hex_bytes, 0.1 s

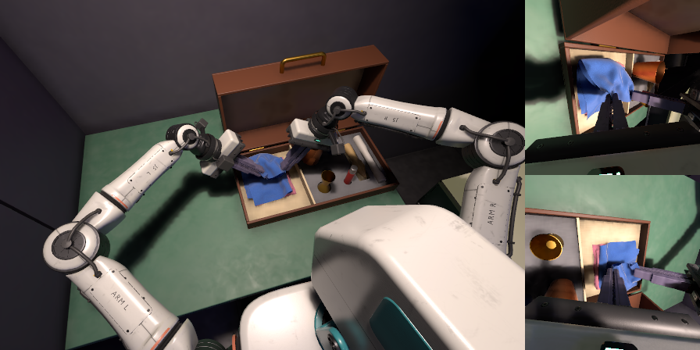R 67 662 445, -43 90 -5, -89 -43 -12, 2. L -17 670 432, 67 73 11, 66 -66 36, 3. Base. Camera 1584, 0 85 53, 100 1 0

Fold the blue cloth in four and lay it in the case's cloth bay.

84D7C587581E88783BFFF7D07AF85181D7C8803FFF800800800
